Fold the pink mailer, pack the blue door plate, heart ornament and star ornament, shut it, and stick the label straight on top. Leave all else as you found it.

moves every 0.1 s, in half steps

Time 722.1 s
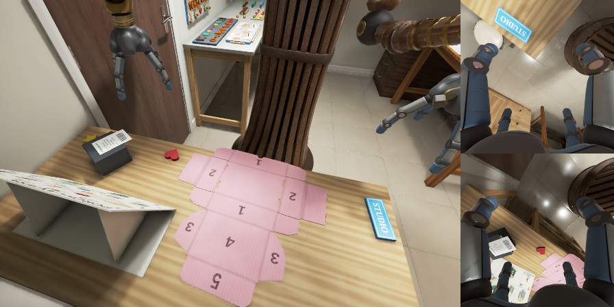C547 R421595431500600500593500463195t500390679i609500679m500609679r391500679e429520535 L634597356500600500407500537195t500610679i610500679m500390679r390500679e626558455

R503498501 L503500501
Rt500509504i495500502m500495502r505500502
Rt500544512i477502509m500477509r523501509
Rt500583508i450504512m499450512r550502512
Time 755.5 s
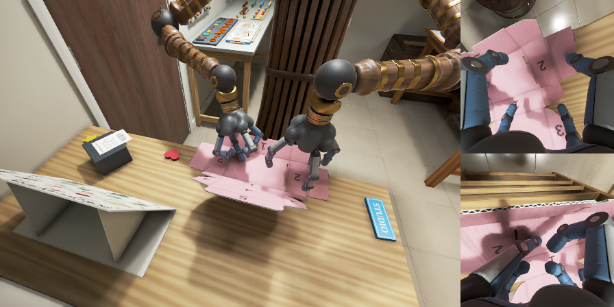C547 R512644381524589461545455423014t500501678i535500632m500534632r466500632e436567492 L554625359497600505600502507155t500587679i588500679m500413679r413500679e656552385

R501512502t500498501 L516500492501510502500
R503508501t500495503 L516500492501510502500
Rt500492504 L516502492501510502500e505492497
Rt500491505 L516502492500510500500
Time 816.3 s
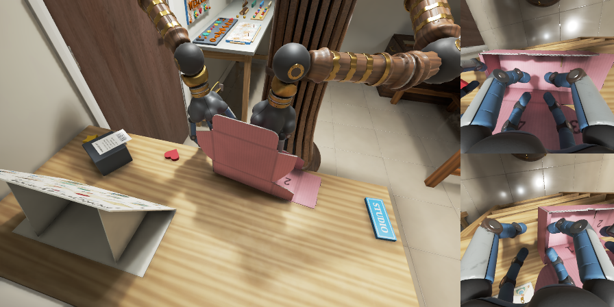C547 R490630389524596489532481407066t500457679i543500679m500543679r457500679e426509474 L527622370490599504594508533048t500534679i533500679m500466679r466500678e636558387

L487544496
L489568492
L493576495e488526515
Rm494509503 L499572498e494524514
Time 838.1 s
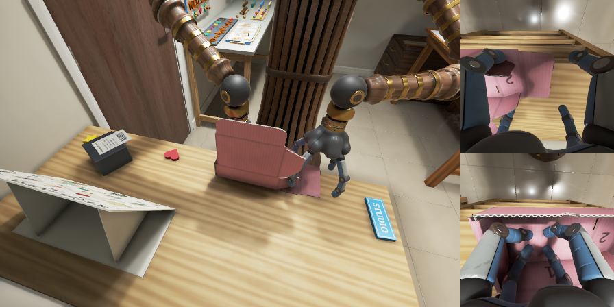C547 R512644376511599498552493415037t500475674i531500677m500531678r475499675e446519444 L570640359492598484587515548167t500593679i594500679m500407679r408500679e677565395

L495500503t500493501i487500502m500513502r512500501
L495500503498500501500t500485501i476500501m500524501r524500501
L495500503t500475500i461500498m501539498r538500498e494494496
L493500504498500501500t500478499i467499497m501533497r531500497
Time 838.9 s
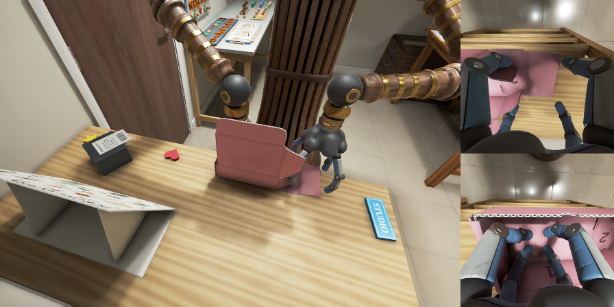C547 R512644376511599498552493415037t500475674i531500677m500531678r475499675e446519444 L568640360491598482587517547140t500578679i582501679m499418679r424500679e676564395

L493500504t500500499i509498498m502491498
L491498505t500499500i497499500m501503500
L488496504499502503500i494499501m501507501r501500500
L487496505500502504500t500496500i493499501r503500500
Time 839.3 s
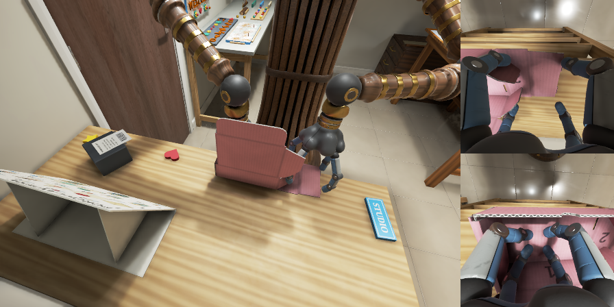C547 R512644376511599498552493415037t500475674i531500677m500531678r475499675e446519444 L566640360489598481586519547137t500576679i582502679m498420679r424500679e675565395

L487496505i493498500m502506500
L487496505502500504500t500499500i495498500m502505500r505500500
L487496505503500505500t500498500i494498500m502505500
L485496505504502507500t500496500i495498500m502505500r505500500
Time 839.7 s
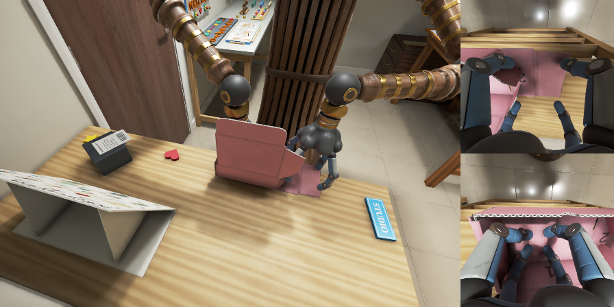C547 R512644376511599498552493415037t500475674i531500677m500531678r475499675e446519444 L563639361486598483586520547126t500573679i574503679m498428679r428500679e674566396

L484494504505502509500i495497500m502505500r504500500
L481494503506502508500t500495500i495497500m502505500r505500500
L479496504506502508500t500495500i495496500m502504500r504500500
L474496506508500507500t500495500i496496500m502502500r503500500
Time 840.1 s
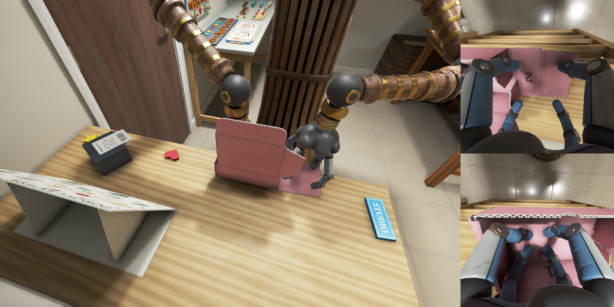C547 R512644376511599498552493415037t500475674i531500677m500531678r475499675e446519444 L559639362481597487586523546113t500567679i564504679m498435679r433500679e674567396

L469496509508500503500i496496500m502505500r506500500
L463496512507500501500t500499500i504496500m502498500r501500500e463496485
L462498513t500499500i507495500m502497500e461496486
Rt500494504i499500500m500499500 L466500513502498499500t500503500i512496500m503491500r496500500e466498490
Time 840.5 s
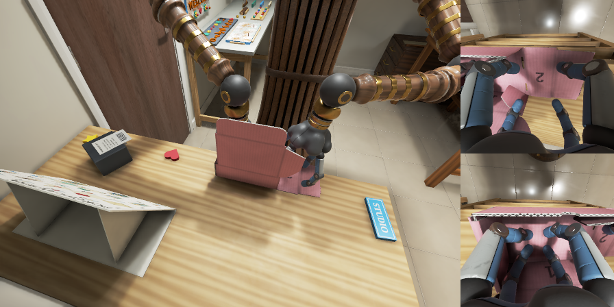C547 R512644376511599498552493415037t500475674i531500677m500531678r475499675e446519444 L552638364480598492586522547108t500565679i562500678m500437678r435500679e669567394

L470502511t500499500i508497501m502494501r499500500
L477502507t500505500i512499500m501489500r495500500
L481502507i512501500m500490500r495500500
Rt500493504i501500500m500501500 L488502506i512502500
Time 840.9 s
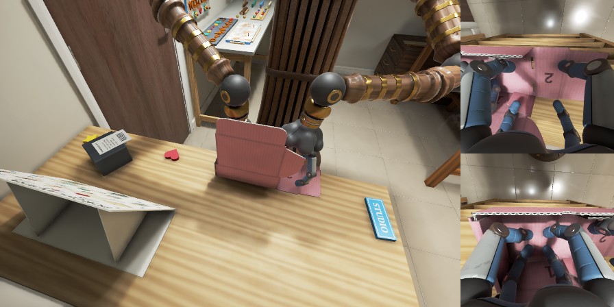C547 R512644376511599498552493415036t500475674i530500677m500531678r475500675e446519444 L548638365480598492585522547121t500569679i569497679m501429679r431500679e664567393

Ri502500501r493500504 L492502506
Li510503499
Li509504499
Lm499498500
Li509505500m498499501
L500500504i510505500
Lt500499500i507505500m498498501r501500500
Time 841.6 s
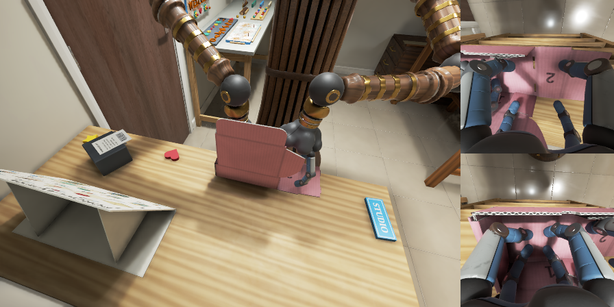C547 R512644376511599498552493415037t500475674i531500678m500531678r475499675e446519444 L547638365480598491585522548124t500570679i570498679m501427679r429500679e663567393

L501496506500502500500t500497500i500503500m498504500r503500500
L499494507501502502500i497502500
L500490504t500496500i496502499m499505499r505500500
L501488502501502502500t500496500i497502500m500505500
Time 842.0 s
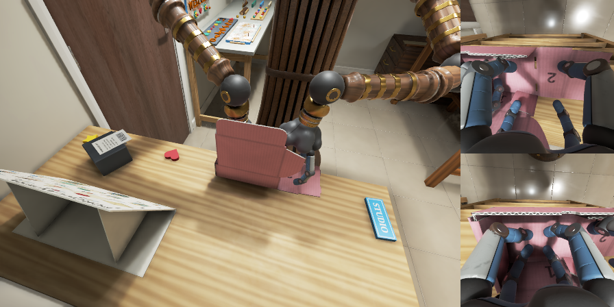C547 R512644376511599498552493415037t500475674i531500678m500531678r475499675e446519444 L547637366479597492585522547116t500567679i567499679m500431679r432500679e663567393

L502486499t500492500i492501500m500509500r509500500
L504484498502500504500t500488500i488501500m500512500r512500500
L520476494t500488500i488500500m500512500r512500500
L544464489504500500500t500488500i488500500m500512500r512500500
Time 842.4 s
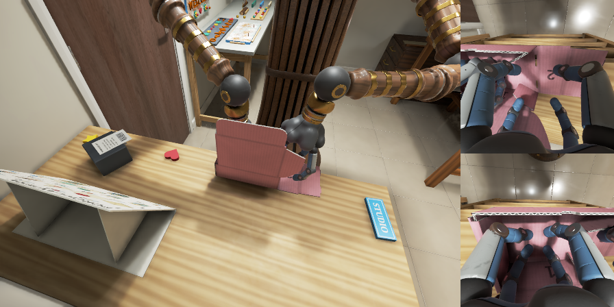C547 R512644376511599498552493415037t500475674i531500678m500531678r475499675e446519444 L548633365477597493585524547092t500555679i555500679m500443679r444500679e666567394

L565462483510502502500t500488500i488500500m500512500r512500500e553480502
L578468476514502506500t500493500i493500500m500508500r507500500e569486512
L589474473517500512500t500493498i489500497m500512497r511500497e578498525
L596480473521500514500t500498500i498500500m500502500r502500500e579508536
